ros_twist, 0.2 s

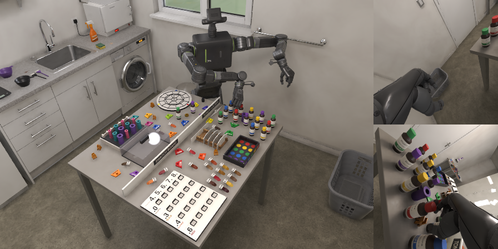R 467 67 74, 10 -37 -92, 99 -7 13, 17, tips 15 24 125, 15 69 126, 6 44 74, -10 40 66, -21 39 60. L 377 460 154, 0 0 -100, -88 -48 0, 19, tips 15 -23 124, 15 -71 126, 6 -44 74, -10 -40 66, -22 -39 60. Base. Camera 2080 -460 1313, -77 8 -63, 15 99 -6

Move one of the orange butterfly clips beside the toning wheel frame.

right_twist: {linear: {x: 0.001, y: 0.000, z: -0.018}, angular: {x: -0.01, y: 0.01, z: 0.00}}
right_gripper: {position: 0.017}
right_thumb: {thumb_x: 0.000, thumb_y: 0.000, thumb_z: 0.000}
right_index: {index_x: 0.000, index_y: 0.000, index_z: 0.000}
right_middle: {middle_x: 0.000, middle_y: 0.000, middle_z: 0.000}
right_ring: {ring_x: 0.000, ring_y: 0.000, ring_z: 0.000}
right_little: {little_x: 0.000, little_y: 0.000, little_z: 0.000}
left_twist: {linear: {x: 0.000, y: 0.002, z: 0.000}, angular: {x: 0.00, y: 0.00, z: 0.02}}
left_gripper: {position: 0.020}
left_thumb: {thumb_x: 0.000, thumb_y: 0.000, thumb_z: 0.000}
left_index: {index_x: 0.000, index_y: 0.000, index_z: 0.000}
left_middle: {middle_x: 0.000, middle_y: 0.000, middle_z: 0.000}
left_ring: {ring_x: 0.000, ring_y: 0.000, ring_z: 0.000}
left_little: {little_x: 0.000, little_y: 0.000, little_z: 0.000}
cmd_vel: {linear: {x: 0.000, y: 0.000}, angular: {z: 0.00}}
